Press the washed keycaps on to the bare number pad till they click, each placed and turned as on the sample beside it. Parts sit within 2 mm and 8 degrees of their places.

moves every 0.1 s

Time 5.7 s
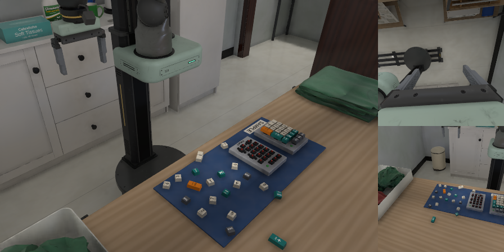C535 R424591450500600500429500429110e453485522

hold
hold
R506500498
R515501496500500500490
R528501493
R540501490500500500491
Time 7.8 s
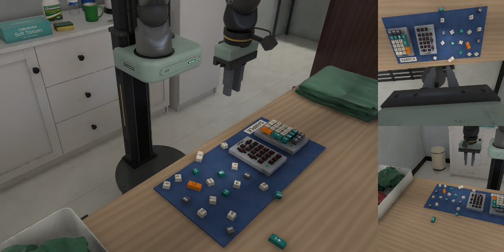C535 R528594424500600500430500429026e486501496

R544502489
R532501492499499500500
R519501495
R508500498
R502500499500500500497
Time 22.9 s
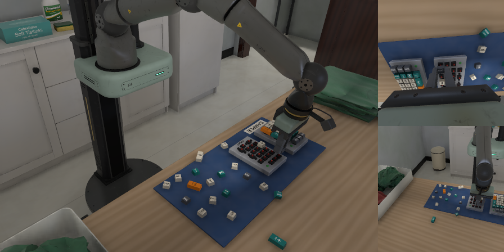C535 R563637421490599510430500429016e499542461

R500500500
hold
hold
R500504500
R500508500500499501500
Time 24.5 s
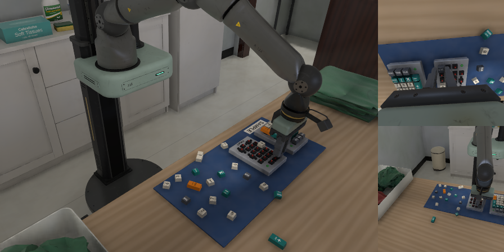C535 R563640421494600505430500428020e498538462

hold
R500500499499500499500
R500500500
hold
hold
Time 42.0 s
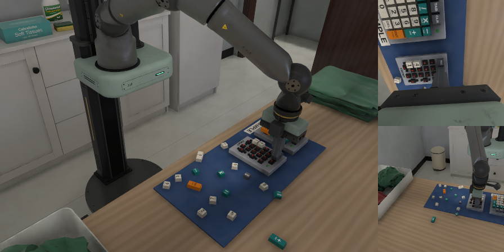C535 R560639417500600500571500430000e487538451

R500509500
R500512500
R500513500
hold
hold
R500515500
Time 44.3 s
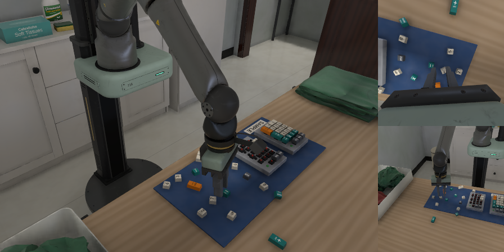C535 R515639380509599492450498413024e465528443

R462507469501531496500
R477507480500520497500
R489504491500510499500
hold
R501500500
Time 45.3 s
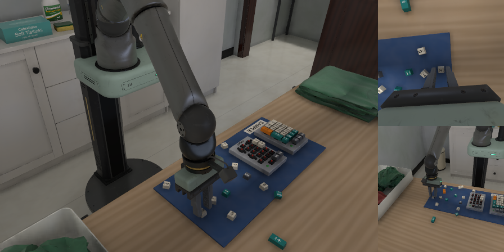C535 R507645372510599491429500429024e462533439

R501511498
R501506499
R500503500499500500484
hold
hold
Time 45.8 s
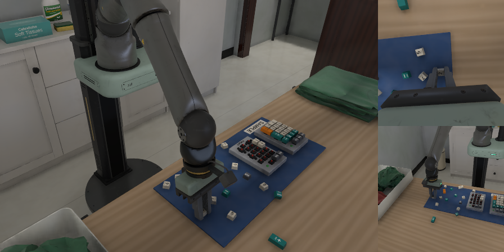C535 R507647371510599490429500429016e463535438

hold
R500498500
R499489501
R499481504501501500500
R505481511501507500500
R513486520501515500500
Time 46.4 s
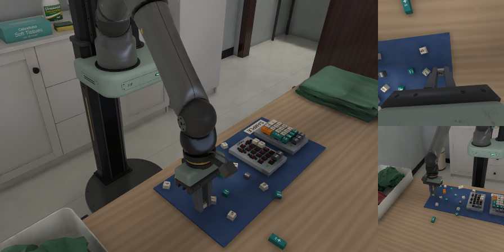C535 R508641373510599490426500433016e463530441

R524491536502527501500e525481524
R532494549503537501500
R536490555502541501500
R536486556501542501500
R536490556501543501500
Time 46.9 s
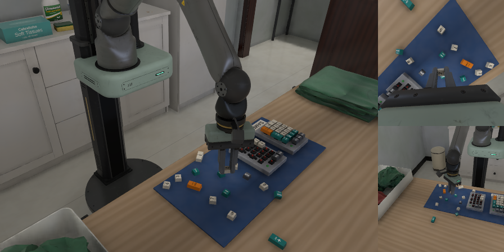C535 R525635399501599489400501493016e482519461

R537498555500543501500
R537502555499543501500
R535504553498541501500
R526506541498531501500
R517506526499520501500
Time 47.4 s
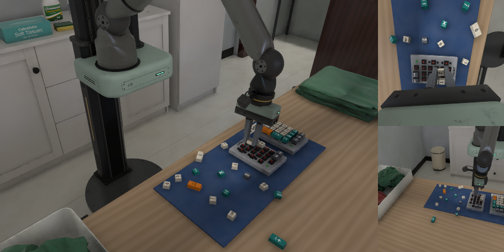C535 R543636428492599489422500563016e501520485

R508504512500510500500
hold
hold
R500500500
hold
hold
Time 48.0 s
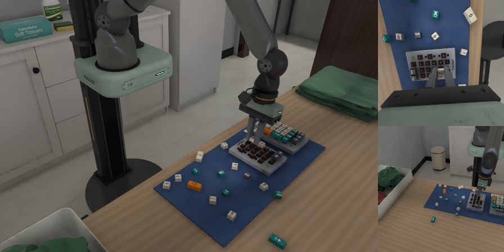C535 R545637431491599490428500570016e503521487

R500505500
R499509500500501501500
R500509500
R500507500
R500504500
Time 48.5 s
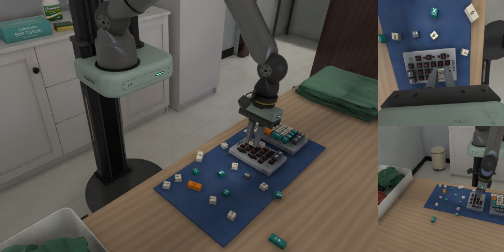C535 R545640431490599490429499570016e504523487

R500501500500500500510
R500500500500500500504
hold
hold
R500499500500500499500
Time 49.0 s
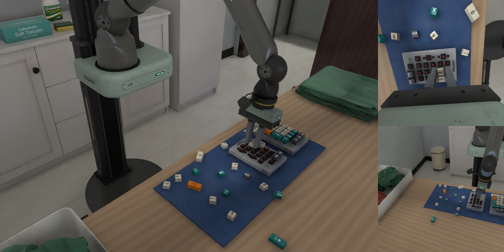C535 R545641431490599490429500570020e504523486

R501495501505500494500
R502491502510500490500
R501493500507500493500
R501498501
hold
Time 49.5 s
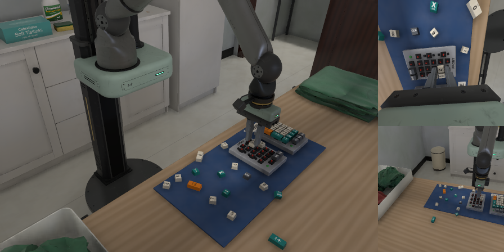C535 R546638431499600499429500570020e498520481

hold
hold
R500500500501500500480
hold
hold
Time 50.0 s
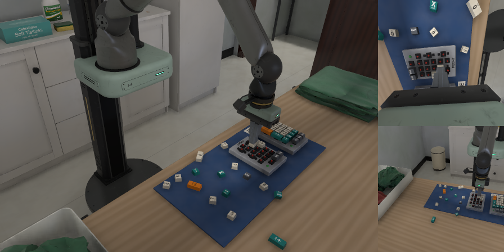C535 R546638431500600500429500570000e498520480

hold
R500502500
R500505500
R500509500
R500513500
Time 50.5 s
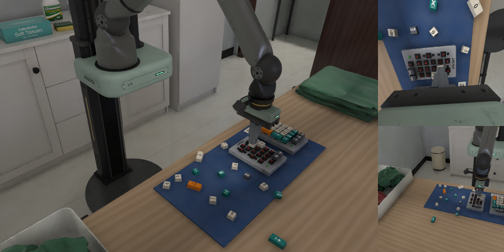C535 R546639431500600500429500570000e499521480

R500517500500500500500
R500517500
hold
hold
R500505499
R499495498500501500510
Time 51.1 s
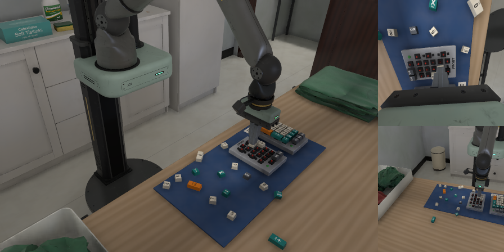C535 R546639432500600500429500570000e499521480

R495491492500504500507
R489490483500509501508
R480494469500516503500
R473495459500522504510
R470496454499524503500
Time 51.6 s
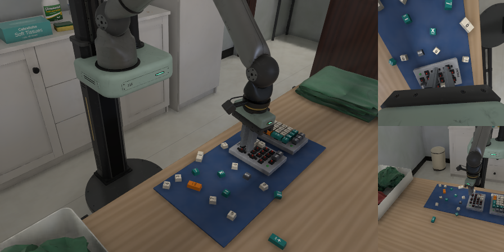C535 R539636421497600501443498582014e497522476

R469499454499524503505
R469505453499525504500
R470511453499525504505
R469511454498524504500
R470508456498523504500
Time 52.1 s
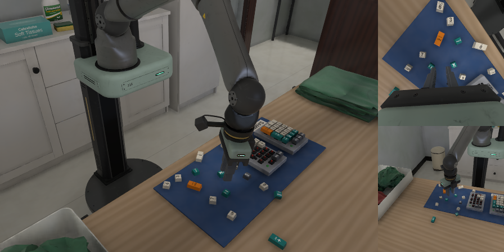C535 R520638393490599502493497600024e495533462

R478507466498518503500
R486507478498511502500
R493504490499505501500
R498502497
hold
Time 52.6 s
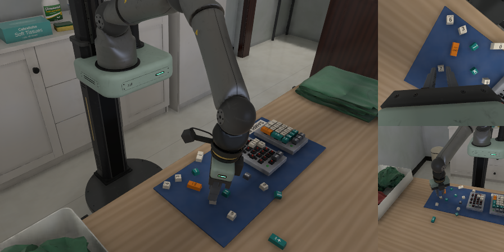C535 R513641382487599503512499599024e494541456

hold
R500508500499500500500
R500515500
R500516501499500501500
R499511500
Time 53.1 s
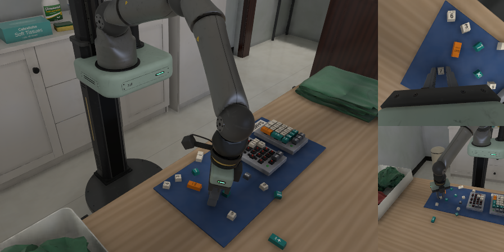C535 R513646382486599501512500599024e495543455

R500506500
R500502500500500500483
hold
hold
hold
R500498500
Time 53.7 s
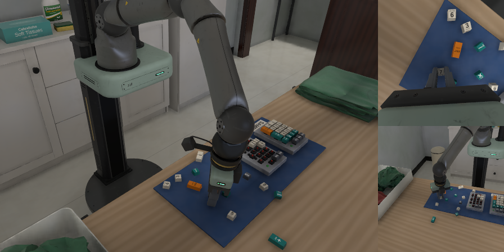C535 R513647382486599501512501599016e495544455

R501490500
R503481500500498499500
R507481505501492499500
R511487511502483499500
R519492519502470497500
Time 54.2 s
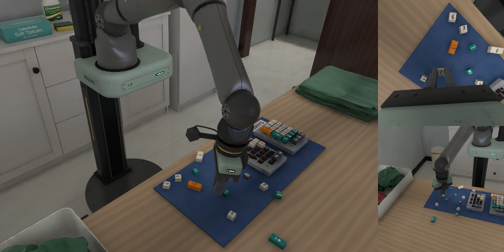C535 R517639385488599500492499600016e495538458

R525495527503459496500
R528496530502454496500
R529496530501453496500
R529491530501452497500
R529488530500453498500e492480509
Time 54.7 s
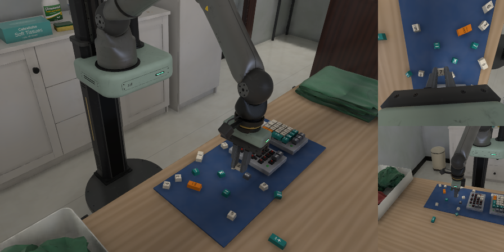C535 R533636402496600496417499556016e493527465

R529492530499453498500e492484507
R528498530499453498500e495489506
R528501530498453498500
R528501530497453499500
R528502530496452500500
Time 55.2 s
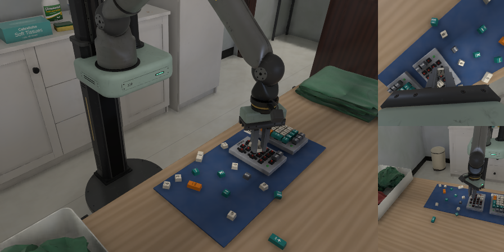C535 R548635419505600492405502469016e491520469

R528503529495455500500
R521504522496466499500
R513505514498478500500
R506503506499489500500
hold
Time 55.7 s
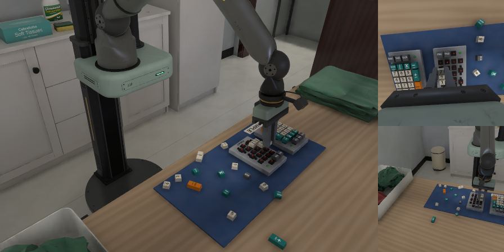C535 R557637428510599490430499429016e492521470

hold
hold
R500505500
R499509500
R499510500501500500500
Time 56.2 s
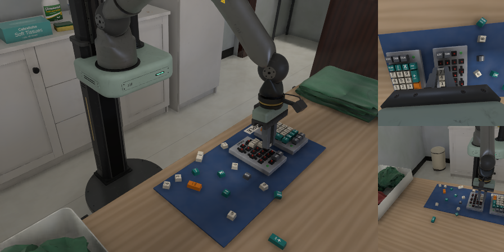C535 R556639427510599490430499429016e492521470

R499508500
hold
R501501500500500500510
R500500500499500500504
hold
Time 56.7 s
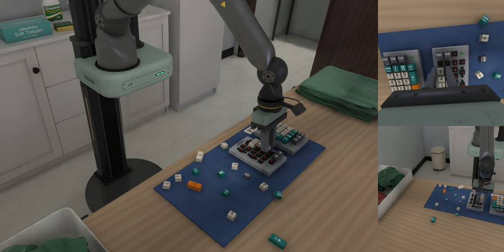C535 R556641427510599490430500429022e493523469

R500500500500500500500
R499499500501500501500
R499495501506500506500
R499491502510500509500
R498494501507500507500
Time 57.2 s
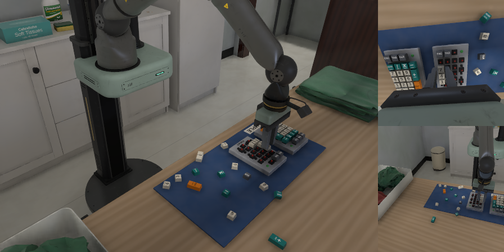C535 R556639428501600499430500429020e493525467

hold
hold
hold
R500500500500500500480
hold
hold
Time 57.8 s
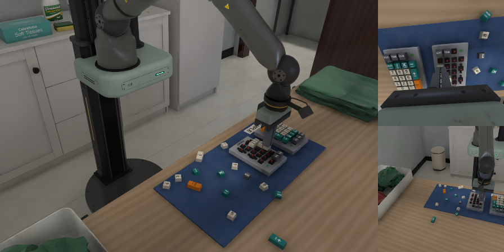C535 R556638428500600500430500429000e494526466

hold
hold
R500503500
R500507500
R500512499
R500517500
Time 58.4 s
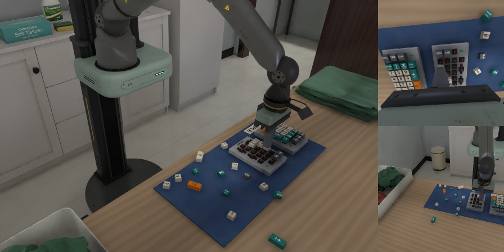C535 R556639428500600500430500429000e494527466

R500517500
hold
hold
R501505500
R500495498500501500510
R498491491499502499509
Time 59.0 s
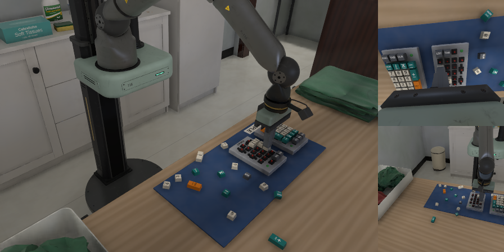C535 R556639428500600500430500429002e494526466

R495491480498502498514
R492494464497504497500
R489496452496507496516
R487498445495508496500
R487502447495507496500
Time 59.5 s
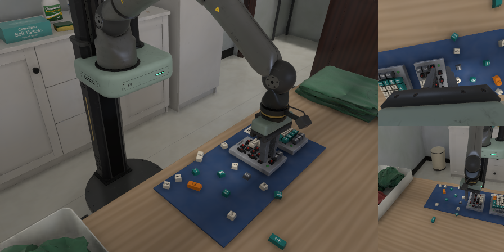C535 R551636407505600493423500436024e489528460

R490510461496505496500
R493517475498503497500
R498513487499502499500
hold
R500500501499500500500
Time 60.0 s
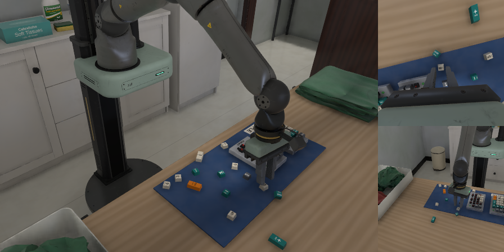C535 R548641394508599490419500441024e488535454

hold
hold
R501508499
R502516498
R502517498
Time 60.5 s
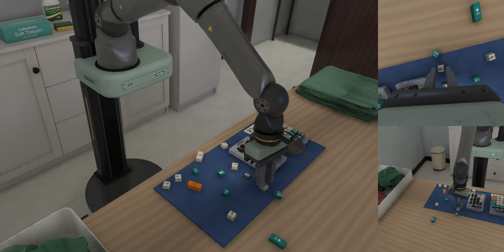C535 R548644394508599489419500441024e489537453

R502511499
R501506500
R500502500500500500483
hold
hold
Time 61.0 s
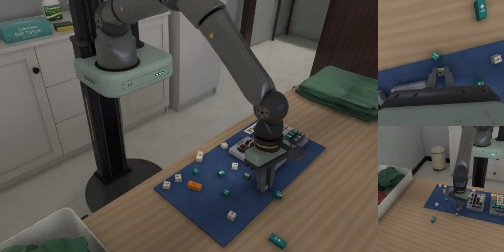C535 R548647394508599489419500441016e490539453

hold
R500498500
R500489501
R499479503500501500500
R499474508501508500500
R501475513501517500500
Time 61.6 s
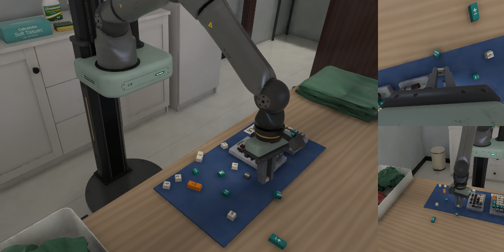C535 R548640395508599489416501445016e489533455

R504484523502531501500
R505493532503543501500
R505499536502547501500
R504500536500548502500
R505501535499549502500
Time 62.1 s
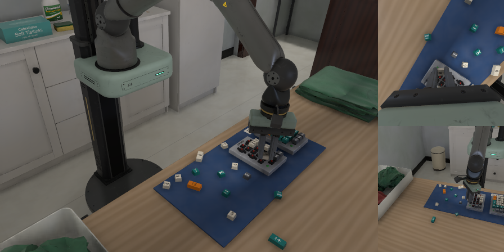C535 R550635412498599489402500519016e498527472

R505502534498547501500
R503504526498536501500
R502504516499523501500
R501504508500511500500
hold
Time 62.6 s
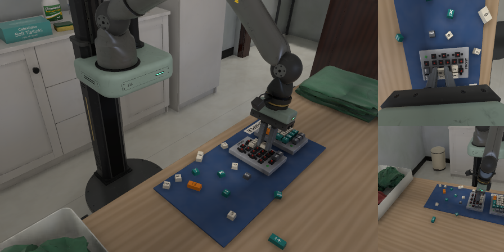C535 R552637424490599490428500570016e505527483

R500500500500500500500
hold
hold
R500504500
R500509500499501500500
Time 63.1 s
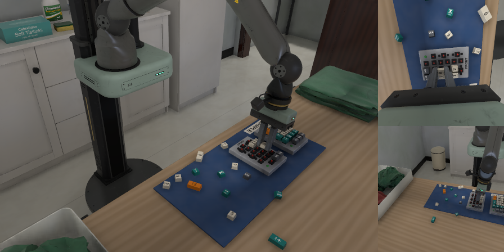C535 R552638424490599490429500570016e506528483

R500510500
R500508500500500500500
hold
R500501500500500500510
R500500500500500500504
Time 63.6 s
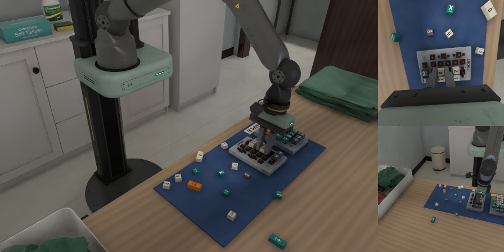C535 R552641424490599490429500571021e507530483

hold
hold
R500499500501500499500
R501495501506500495500
R502491502509500491500
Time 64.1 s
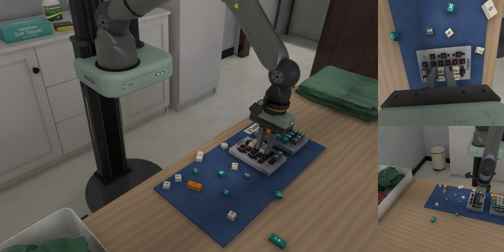C535 R552640424493600494429500570020e505529481

R501493501507500493500
R501497501503500497500
hold
hold
R500500500500500500480
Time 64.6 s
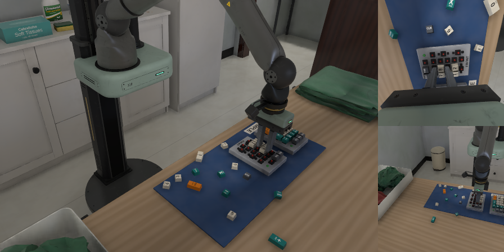C535 R552638425500600500429500570020e501526477

hold
hold
hold
R500501500
R500504500
R500507500
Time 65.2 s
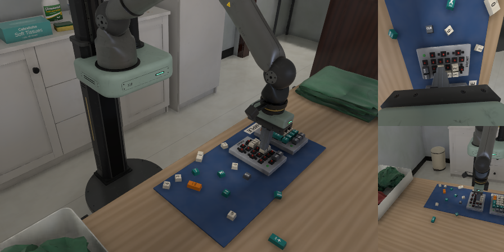C535 R552639425500600500429500570000e502527477

R500511500
R500517500
R500517499
hold
hold
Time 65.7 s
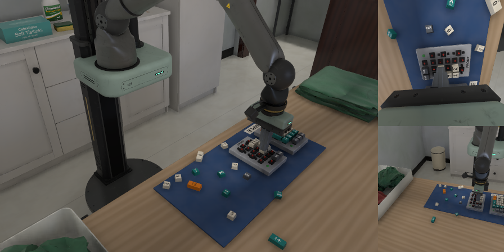C535 R552639425500600500429500570000e502527476

R500505499
R498495499499499500512e495494499
R491491495498493500500
R480491489496485501512
R465495481494472503500
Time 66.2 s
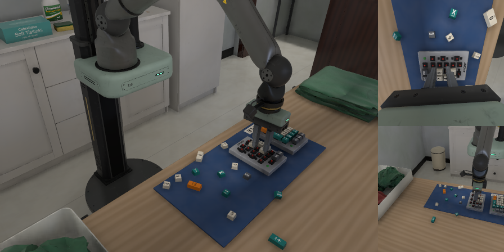C535 R548637422499600497421501562024e498523476

R453498477492463504500
R459507480493469503500
R474516488496480503500
R488513494498490502500
R496504498499497501500
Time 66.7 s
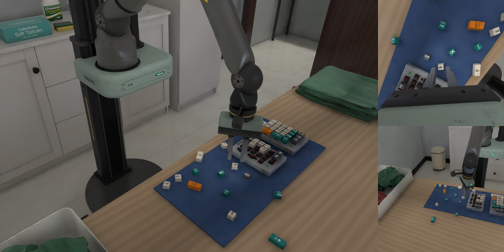C535 R531641414498599486402501519024e491519471

hold
hold
R500508498
R501516497
R501516497
